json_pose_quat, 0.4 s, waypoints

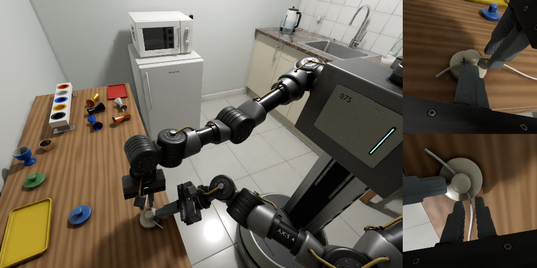R 756 -119 34, 11 8 -99, 99 -6 10, 16. L 724 -78 26, 89 -21 -40, -23 -97 0, 0. Camera 746 205 595, -34 -66 -67, -91 41 5
{"right": {"position": [0.756, -0.119, 0.034], "rotation": [0.008, 0.725, 0.686, 0.066], "gripper": 0.016}, "left": {"position": [0.724, -0.078, 0.026], "rotation": [0.063, 0.832, -0.096, 0.543], "gripper": 0.000}}

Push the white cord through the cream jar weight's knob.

{"right": {"position": [0.753, -0.134, 0.031], "rotation": [-0.029, 0.757, 0.647, 0.089], "gripper": 0.019}, "left": {"position": [0.725, -0.078, 0.022], "rotation": [0.063, 0.833, -0.098, 0.540]}}
